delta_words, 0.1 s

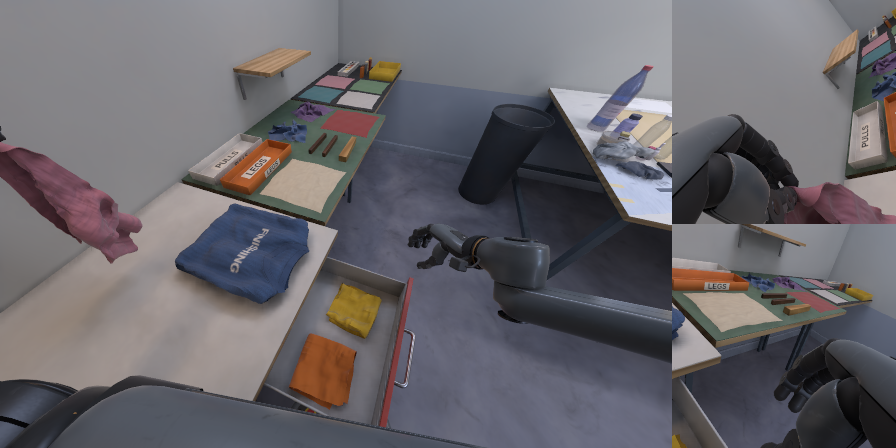R 208 482 325, -35 93 10, -8 -14 99, 40, tips 17 18 123, 26 75 124, 6 75 125, -15 75 121. L -563 186 341, -15 92 35, 17 37 -91, 0, tips 18 -46 120, 25 -59 125, 6 -56 123, -13 -53 121. Base. Head 9 49. Camera 1437, 0 75 66, 100 0 0

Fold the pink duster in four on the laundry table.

R open 1t500500500i500500500m500500500r500500500 L right 0t504475486i498523490m500507497r500499500 B500500500
